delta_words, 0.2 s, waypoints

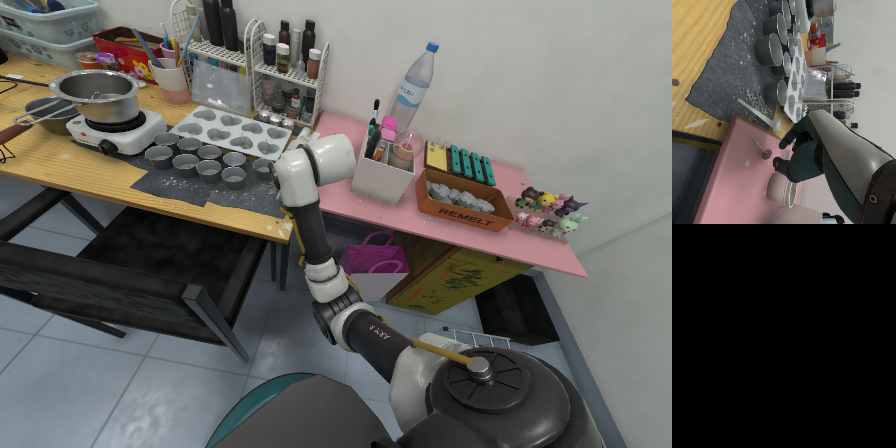R 11 386 460, 33 77 54, -85 -1 53, 5, tips 15 32 124, 16 61 125, 6 44 75, -10 40 66, -22 39 60. Base. Head -38 36. Camera 430, 17 78 61, 98 -21 0

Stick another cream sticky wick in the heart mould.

R left 1 down 13 tipaway 0 open 1t500500500i500501500m500500500r500500499l500500500 B500500500
